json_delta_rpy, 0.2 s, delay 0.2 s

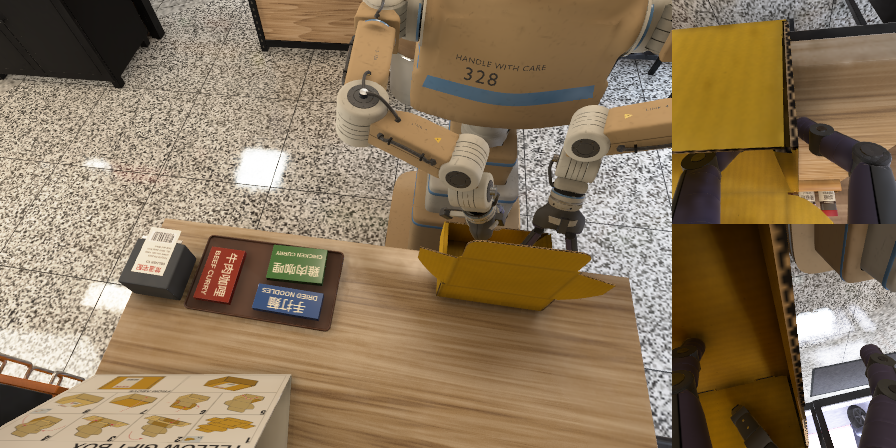R 380 13 31, -11 38 -92, -97 17 19, 126, tips 0 -75 146, 0 74 147. L 442 111 42, 56 -3 -83, 4 100 -1, 18, tips 0 16 144, 0 -19 145. Base. Camera 866 -184 882, -48 -16 -86, -19 98 -8

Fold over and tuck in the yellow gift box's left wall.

{"left": {"position": {"x": 0.7, "y": -0.3, "z": 3.5}, "grip": 0.02, "thumb": {"thumb_x": 0.0, "thumb_y": -2.5, "thumb_z": -0.8}, "index": {"index_x": 0.0, "index_y": 4.1, "index_z": -1.6}}}
